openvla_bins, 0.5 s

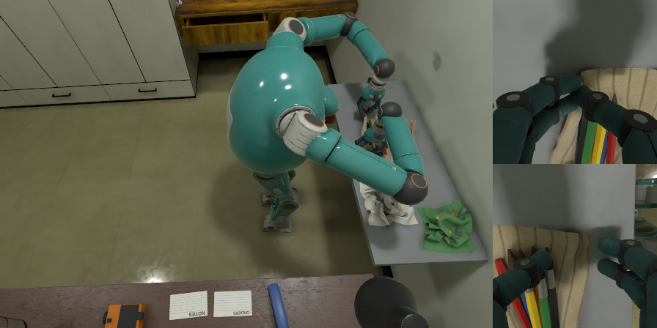R 498 -52 1143, 4 53 84, -100 -4 7, 42, tips 0 -30 145, 12 29 147, -12 29 147. L 535 -236 1249, 5 54 84, 100 4 -8, 0, tips 0 6 145, 12 -3 146, -12 -4 147. Base. Camera 1840, -5 -53 -85

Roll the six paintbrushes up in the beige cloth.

124 133 137 128 128 128 82 128 128 128 128 127 128 128 127 127 128 128 128 128 128 128 0 128 128 128 128 128 128 128 128 128 128 128 128
